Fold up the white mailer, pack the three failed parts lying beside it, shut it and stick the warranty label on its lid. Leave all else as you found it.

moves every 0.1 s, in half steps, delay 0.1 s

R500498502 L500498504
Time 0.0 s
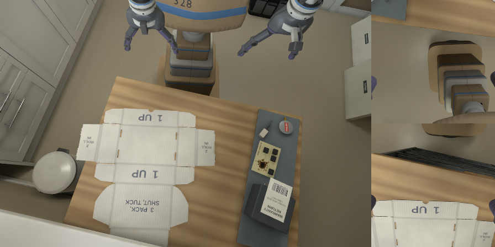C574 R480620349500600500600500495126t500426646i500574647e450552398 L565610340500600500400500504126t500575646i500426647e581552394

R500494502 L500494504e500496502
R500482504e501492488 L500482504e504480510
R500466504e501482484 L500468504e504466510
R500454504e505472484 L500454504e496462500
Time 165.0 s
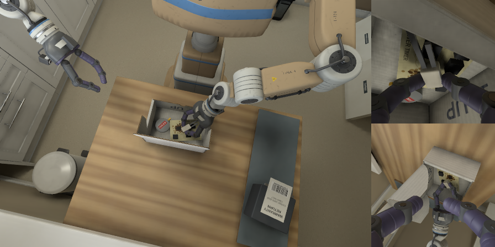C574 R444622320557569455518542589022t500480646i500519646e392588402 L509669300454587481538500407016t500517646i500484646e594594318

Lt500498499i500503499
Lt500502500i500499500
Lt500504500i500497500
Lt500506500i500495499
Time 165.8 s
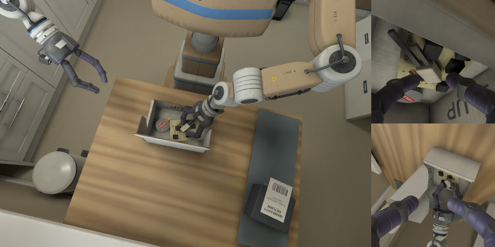C574 R444622320556569455518542589032t500475646i500524646e392588402 L509669300454587481538500407031t500524645i500476647e594594318

Lt500505501
L502494502
L502466502t500503501
R506494496 L502434502t500499500
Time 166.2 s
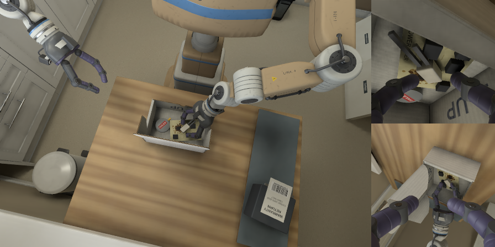C574 R444622320557569455518542589032t500475646i500524646e392588402 L509668300454587481538500407036t500529646i500476646e594594318

R523476471 L502422506498504500500t500496500
R539456444498500500500e523480429 L499428514496510500500
R549446430e530462416 L496452532488526503500t500497500
R548446426496500502500e534456420 L491480553480540505500
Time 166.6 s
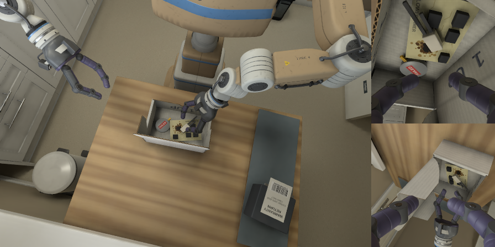C574 R449616311557569455518543588032t500475646i500524646e394586394 L508653302452586481532498405033t500526646i500476646e595586317

R549446428e538452426 L487500565478548505500
R547446430496500502500e545454430 L485508567478550505500
R547446432494500500500e551456435 L485508565478548507500
R553452429 L487508563478546505500
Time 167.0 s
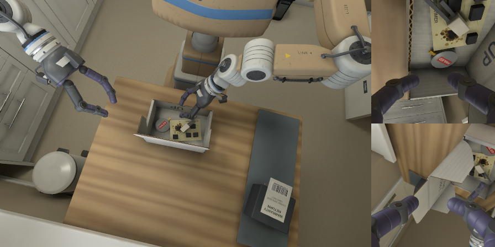C574 R459605295556569454517545588032t500475646i500524646e403576378 L505653315444581486498482402032t500525646i500476646e597586317

R559468437 L492504540486530505500
R563484447496500502500 L499500514
R570500455
R566508463498502500500
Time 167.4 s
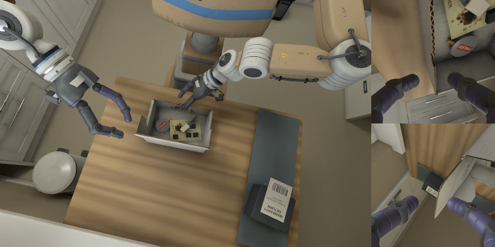C574 R472600282556568453516547587032t500475646i500524646e416569365 L503655322439579490481474405032t500525646i500476646e598588317

R545506480
hold
R502498504
hold
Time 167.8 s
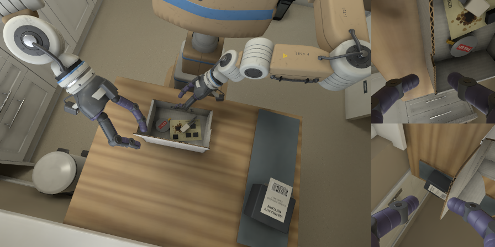C574 R479601277556568452517547587032t500475646i500524646e422569360 L503655322439579490482474405032t500525646i500476646e598588317

hold
hold
R514512507496498498500t500505500i500496500 L498520500t500497499i500503499
R527530513492496496500 L494542500t500493498i500509498
R533542510494496496500i500496500 L494544502t500497499i500503499
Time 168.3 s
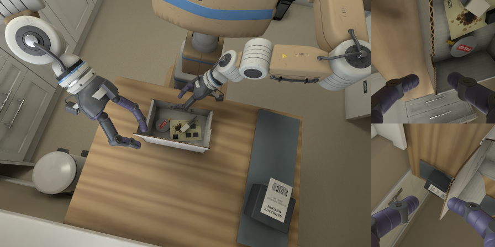C574 R480603278557567452517548586031t500476646i500524646e421570360 L503656322439579490482474405031t500524646i500477646e598590318

R534542504t500505500i500496500 L498536504500498500500t500494498i500508498
R522524503t500505500i500496500 L502520504t500502501i500497501
Ri500496500 Li500497502
R502498504t500505500i500496500
